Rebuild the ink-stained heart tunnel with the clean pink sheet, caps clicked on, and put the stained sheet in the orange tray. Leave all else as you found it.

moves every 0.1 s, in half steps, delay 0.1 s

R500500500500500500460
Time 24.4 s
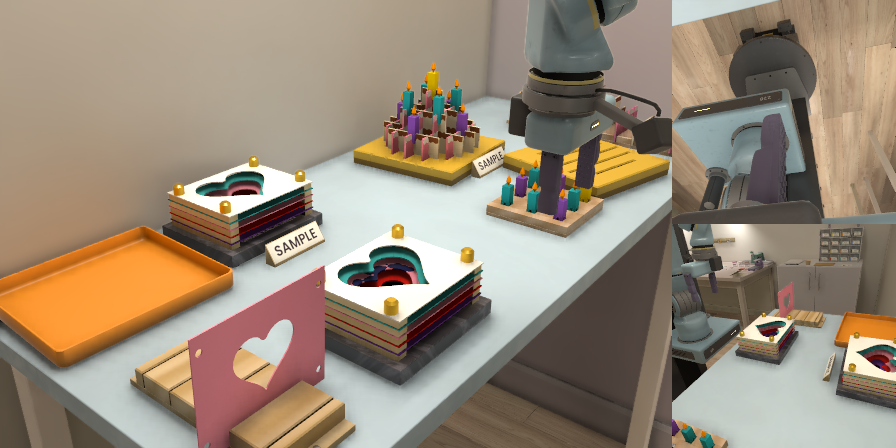C524 R546568409500600500564500577072e580492338

R498502504500496500460
R497506507500488500460
R495510513500478500460
R494514519500470500500
R493516523500464500500
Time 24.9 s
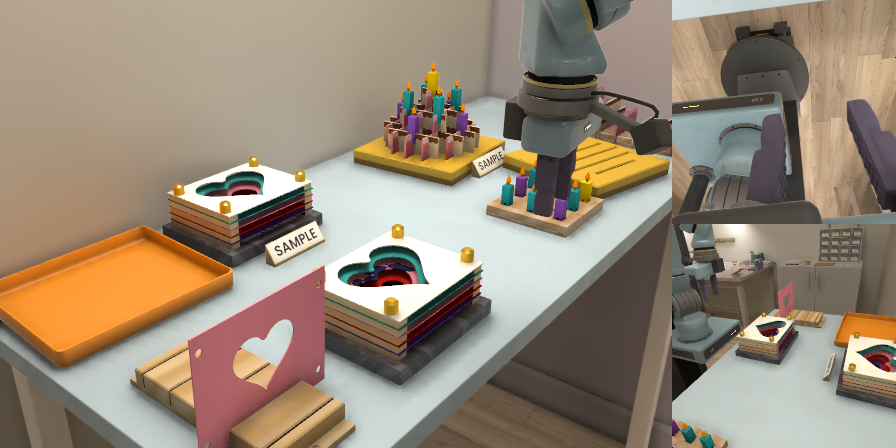C524 R545570411500600500552500585024e579492341

R493518523500462500500
R494516521500464500500
R494516521500462500500
R491516522500462500500
R492516520500464500500
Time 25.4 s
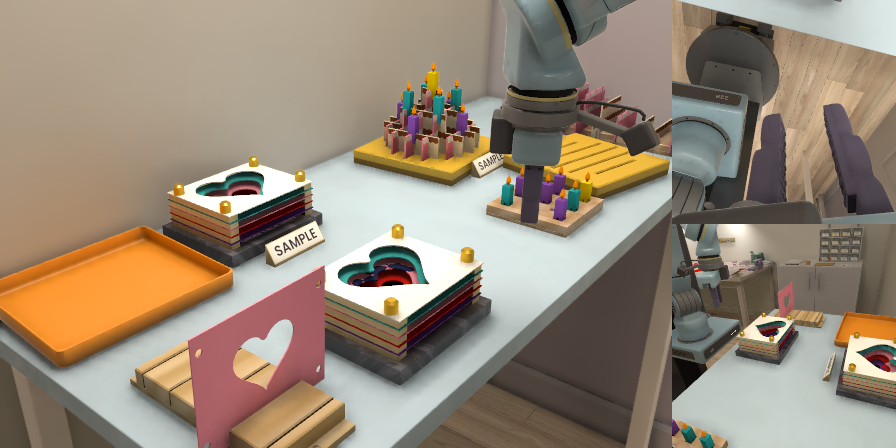C524 R543575417500600499518500598024e575493348

R494514521502464501500
R494514521502462501500
R492516520500464500500
R494516521500464500500
R494516521500462500500
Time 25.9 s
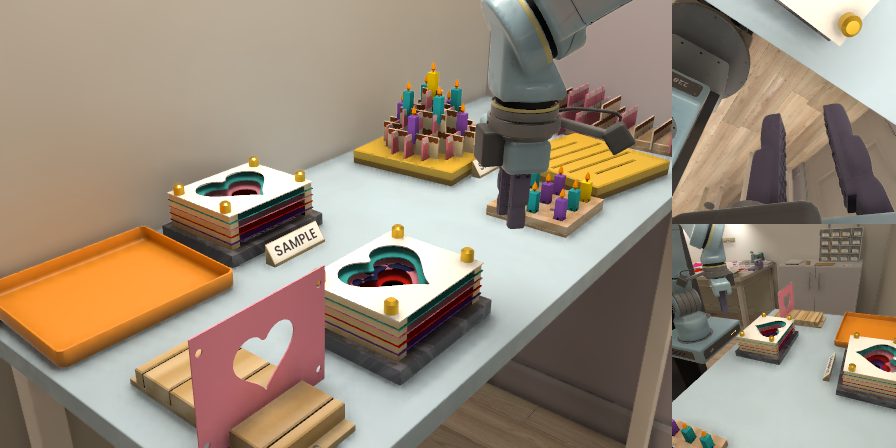C524 R541579423500600500483500598024e572495354

R494514521500462500500
R492514520500464500500
R494516521500464500500
R493516523500462500500
R493516523500462500500
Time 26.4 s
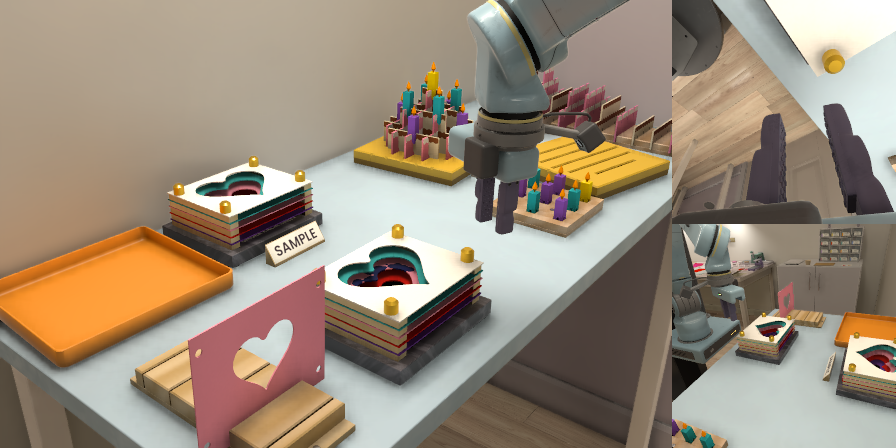C524 R539583429500600500449500586024e569497361

R492516520500464500500
R494516521502466501500
R494514519502470501500
R494512515500476500500
R496506509500486500500
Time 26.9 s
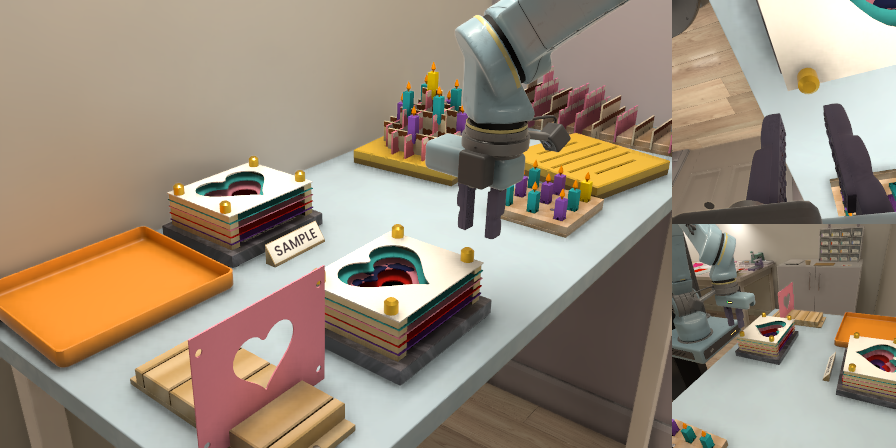C524 R537587434500600500426500567024e568499367

hold
hold
hold
R488516497
R481530494
R484538496
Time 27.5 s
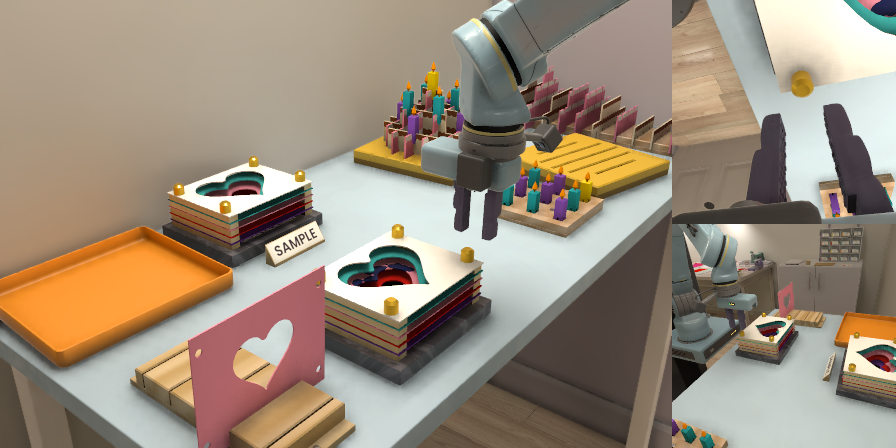C524 R535590434500600500424500565024e567500369

R494534500
R497524501
R497512501499500502475
hold
R499504502
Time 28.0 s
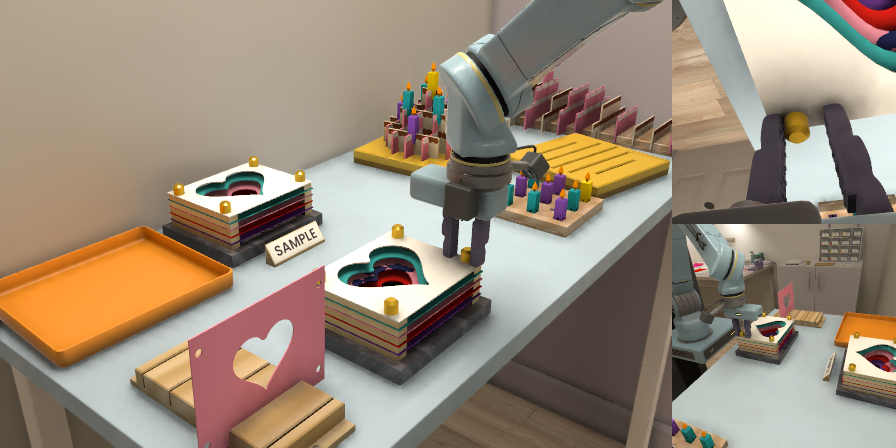C524 R534596434499600500424500565022e565502372

hold
R500504500499500497500
R500504500496500494500
R500502500493502491500
R500500500489502489500
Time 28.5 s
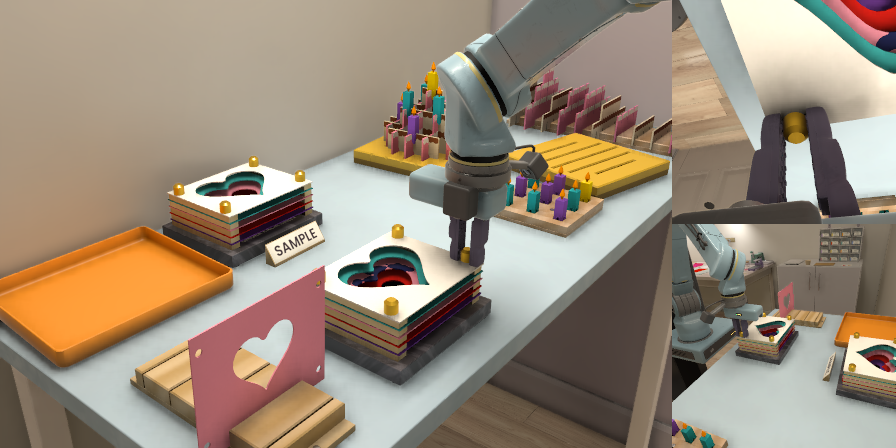C524 R534596434502600498424502565014e564502372

R500498500487500488500
R499500502489500489500
R499500502492500488500
R499500502492500488500
R499498502493500491500
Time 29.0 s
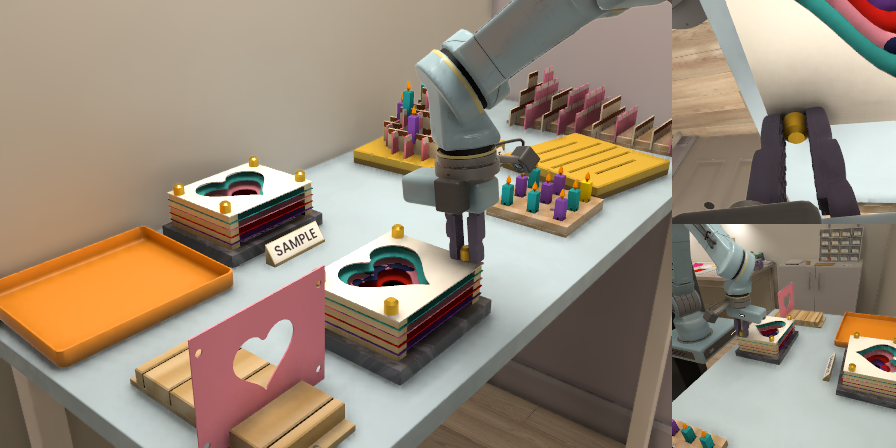C524 R534595434512599490426516565014e561505376

R499496502498500499500
R500494500504500506500
hold
hold
hold
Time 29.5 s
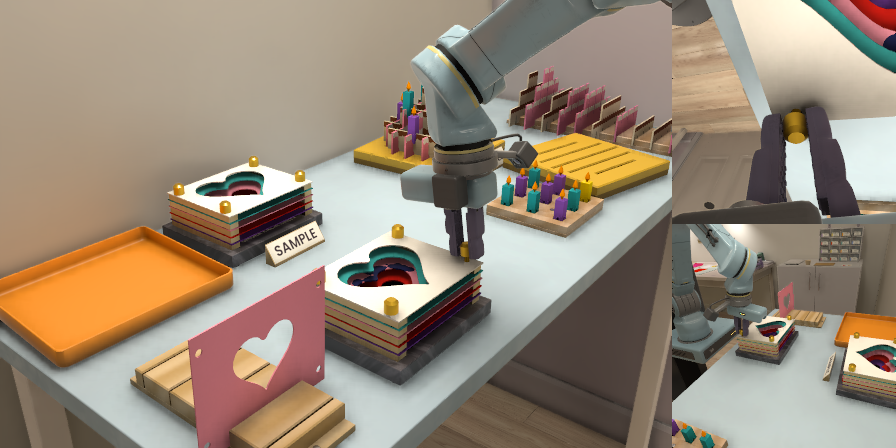C524 R534594434512599489426516565014e561504376

R500476500
R498454506
R486448533503500503500
R471456566504500506500
R461474590506500507500
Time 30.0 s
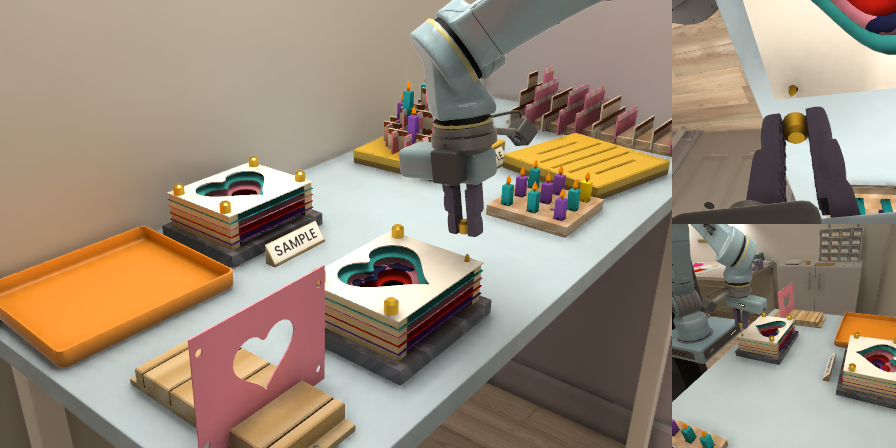C524 R532585439510599491425514565014e561505377

R457494599508500507500
R454510602507500509500
R454522602507498509500
R457542595508498507500
R466564579508500507500
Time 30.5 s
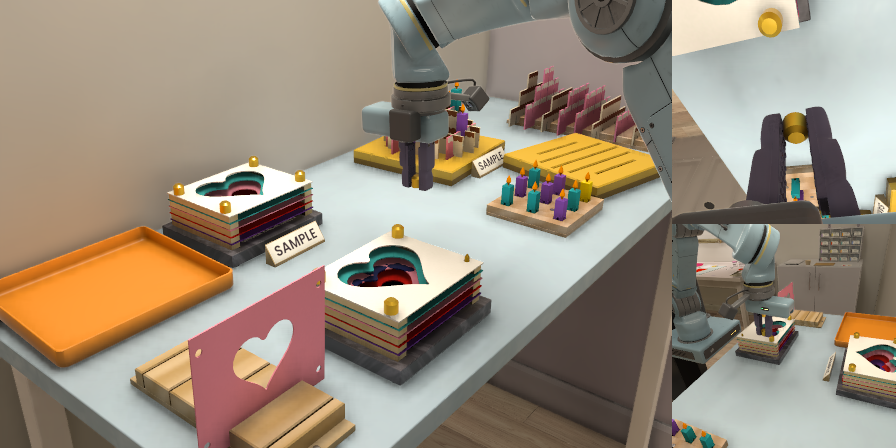C524 R520586466503600497424504565014e553522397

R478586549
R491600522
R496590505
R500570500
R500548500
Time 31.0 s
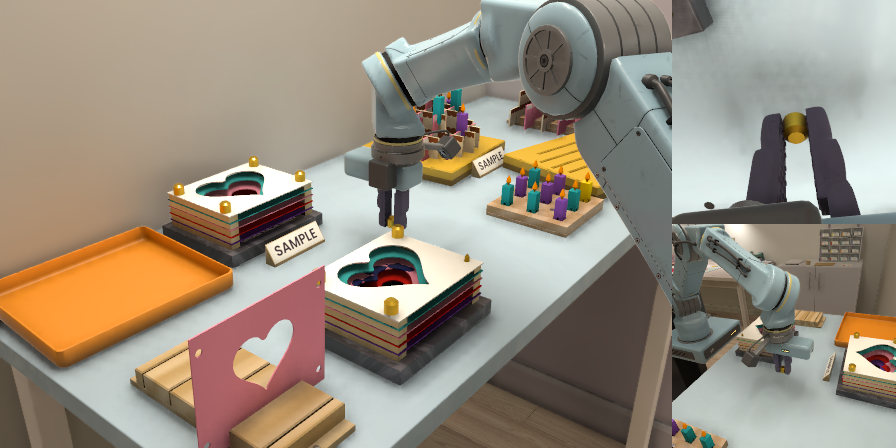C524 R516608475500600499425501566014e550532406

R500528500
R500512500
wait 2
R500504500
R500506500
hold
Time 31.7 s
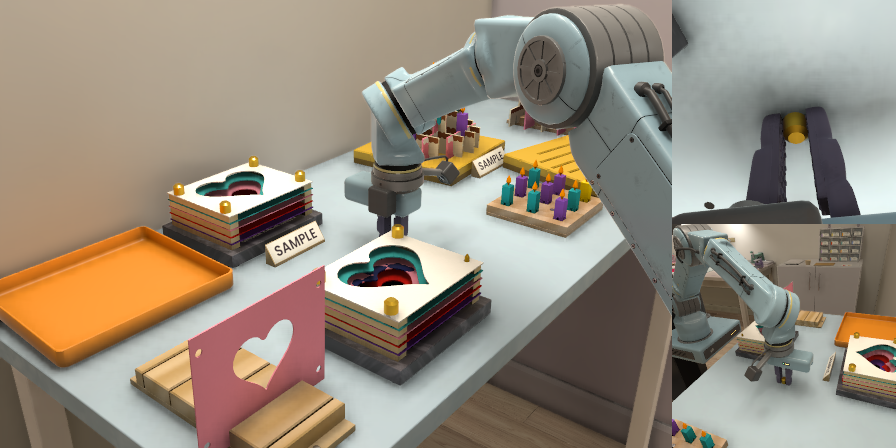C524 R516613475500600500425500566014e550533407

R500506500500500500500
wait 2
R503504499500500500510
R503500499
R503500497
R503494499
R501474498
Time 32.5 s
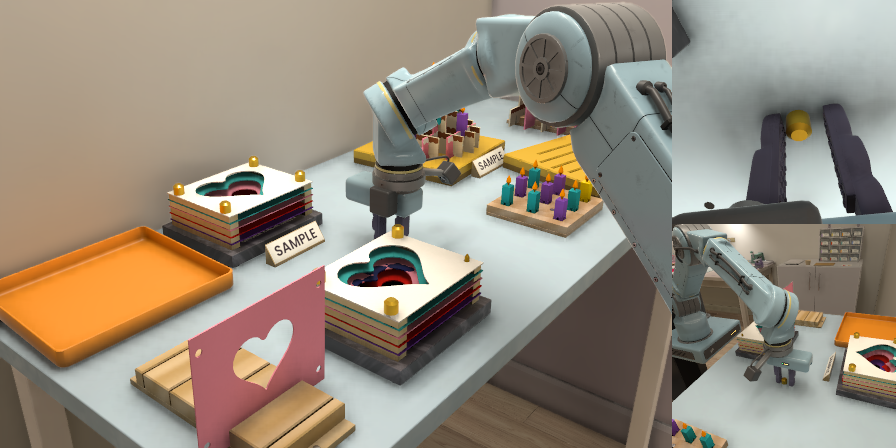C524 R516613475500600500425500566024e551533406

R499448497
R499418491
R501402481
R500402459
R499416435
